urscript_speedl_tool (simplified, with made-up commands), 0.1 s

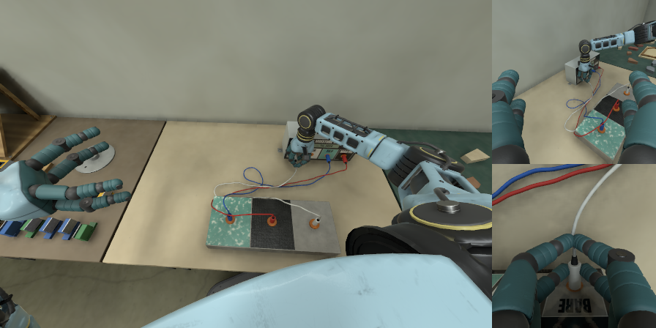R 212 603 446, 0 100 -5, -100 0 7, 0, tips 19 -6 131, 19 5 132, -19 13 130, -19 -12 130. L -241 249 179, 78 16 61, 61 4 -79, 112, tips 19 66 131, 19 -66 131, -19 -66 131, -19 66 131. Base. Camera 651, 0 81 58, 100 0 0

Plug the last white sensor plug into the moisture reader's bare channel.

right: speedl(in_tool([0.000, 0.000, 0.000, 0.00, 0.00, 0.00]), a=5)
right: rq_move(254)
right: set_thumb([0.000, -0.271, 0.080])
right: set_index([0.000, 0.350, 0.150])
right: set_middle([0.000, 0.291, 0.130])
right: set_ring([0.000, -0.300, 0.130])
left: speedl(in_tool([0.000, 0.000, 0.000, 0.00, 0.00, 0.00]), a=5)
left: rq_move(0)
left: set_thumb([0.000, 0.000, 0.000])
left: set_index([0.000, 0.000, 0.000])
left: set_middle([0.000, 0.000, 0.000])
left: set_ring([0.000, 0.000, 0.000])
set_base([0.000, 0.000, 0.00])
